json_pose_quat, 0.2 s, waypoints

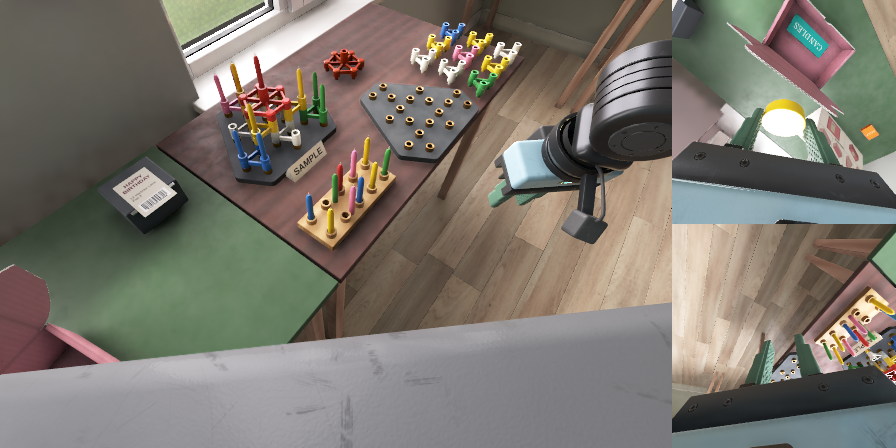R 414 -284 231, 27 -1 -96, 2 100 0, 30. L 272 538 355, 2 5 -100, -99 16 -1, 56. Base. Head -6 58. Camera 160 -7 604, 53 -6 -85, -10 -99 0
{"right": {"position": [0.414, -0.284, 0.231], "rotation": [0.137, 0.008, 0.991, -0.002], "gripper": 0.030}, "left": {"position": [0.272, 0.538, 0.355], "rotation": [0.024, -0.649, 0.760, 0.013], "gripper": 0.056}, "base": [0.000, 0.000, 0.000], "head": [-0.104, 1.007]}

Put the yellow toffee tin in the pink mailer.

{"left": {"position": [0.264, 0.485, 0.357], "rotation": [0.008, -0.612, 0.791, 0.002], "gripper": 0.053}}
